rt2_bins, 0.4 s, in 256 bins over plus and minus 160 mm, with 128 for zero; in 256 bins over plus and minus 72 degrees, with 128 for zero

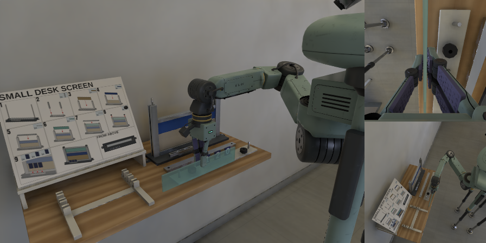R 548 130 881, 0 1 -100, 100 0 0, 5. Base. Camera -51 633 1310, 77 -54 -34, -59 -81 -3

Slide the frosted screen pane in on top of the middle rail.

0 154 110 184 128 128 128 254 128 128 128
